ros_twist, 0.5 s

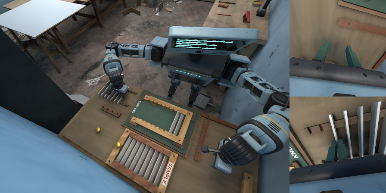R 421 -388 902, 0 -1 -100, -5 -100 1, 5. L 617 243 1006, 1 0 -100, -100 5 -1, 45. Base. Camera 811 25 1675, -48 -28 -83, -42 91 -6

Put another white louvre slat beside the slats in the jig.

right_twist: {linear: {x: 0.002, y: 0.008, z: 0.039}, angular: {x: 0.02, y: 0.01, z: 0.00}}
right_gripper: {position: 0.000}
left_twist: {linear: {x: 0.000, y: 0.000, z: 0.000}, angular: {x: 0.00, y: 0.00, z: 0.00}}
left_gripper: {position: 0.045}
cmd_vel: {linear: {x: 0.000, y: 0.000}, angular: {z: 0.000}}
